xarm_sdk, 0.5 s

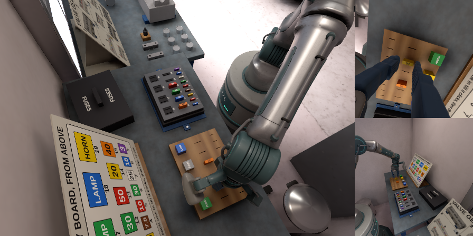R 418 401 922, 0 0 -100, 99 14 0, 34. Camera 602 475 1524, -19 -45 -88, -96 26 7
arm.set_servo_cartesian([418.2, 401.2, 922.3, -179.9, 0.2, 97.8])
arm.set_gripper_position(319)

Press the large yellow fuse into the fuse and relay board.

arm.set_servo_cartesian([417.9, 400.2, 920.0, -179.9, 0.0, 97.8])
